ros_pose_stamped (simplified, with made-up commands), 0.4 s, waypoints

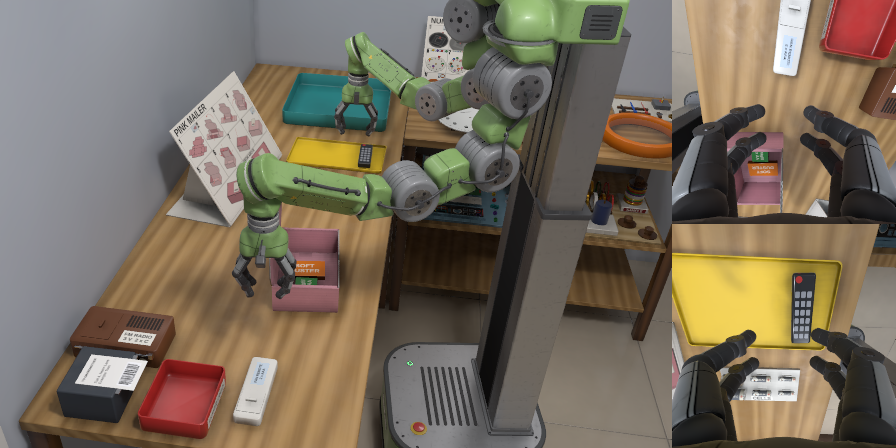R 335 -480 119, 0 0 -100, -99 10 0, 61, tips 18 -38 146, 18 38 146, -18 39 146, -18 -39 146. L 546 351 178, 0 0 -100, 100 -3 0, 42, tips 18 29 147, 18 -29 147, -18 -29 146, -18 28 147. Base. Camera 441 1423 1070, -2 -82 -57, -100 1 3
right_pose: {position: {x: 0.3354, y: -0.4797, z: 0.1185}, orientation: {x: -0.670, y: 0.742, z: 0.000, w: 0.002}}
right_gripper: {position: 0.0610}
right_thumb: {thumb_x: 0.0184, thumb_y: -0.0385, thumb_z: 0.1464}
right_index: {index_x: 0.0184, index_y: 0.0385, index_z: 0.1464}
right_middle: {middle_x: -0.0184, middle_y: 0.0393, middle_z: 0.1464}
right_ring: {ring_x: -0.0184, ring_y: -0.0392, ring_z: 0.1465}
left_pose: {position: {x: 0.5463, y: 0.3514, z: 0.1784}, orientation: {x: 0.717, y: 0.697, z: 0.000, w: 0.002}}
left_gripper: {position: 0.0422}
left_thumb: {thumb_x: 0.0184, thumb_y: 0.0291, thumb_z: 0.1466}
left_index: {index_x: 0.0184, index_y: -0.0291, index_z: 0.1465}
left_middle: {middle_x: -0.0184, middle_y: -0.0290, middle_z: 0.1463}
left_ring: {ring_x: -0.0184, ring_y: 0.0284, ring_z: 0.1467}
base: {forward: 0.0000, left: 0.0000, turn_left: 0.000}

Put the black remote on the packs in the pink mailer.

right_pose: {position: {x: 0.2992, y: -0.5037, z: 0.0718}, orientation: {x: -0.666, y: 0.746, z: 0.000, w: -0.002}}
right_gripper: {position: 0.0614}
right_thumb: {thumb_x: 0.0184, thumb_y: -0.0388, thumb_z: 0.1465}
right_index: {index_x: 0.0184, index_y: 0.0388, index_z: 0.1464}
right_middle: {middle_x: -0.0184, middle_y: 0.0393, middle_z: 0.1463}
right_ring: {ring_x: -0.0184, ring_y: -0.0393, ring_z: 0.1464}
left_pose: {position: {x: 0.5465, y: 0.3511, z: 0.1783}, orientation: {x: 0.717, y: 0.697, z: 0.000, w: 0.002}}
left_gripper: {position: 0.0427}
left_thumb: {thumb_x: 0.0185, thumb_y: 0.0292, thumb_z: 0.1466}
left_middle: {middle_x: -0.0184, middle_y: -0.0297, middle_z: 0.1463}
base: {forward: 0.0000, left: -0.0001, turn_left: 0.000}
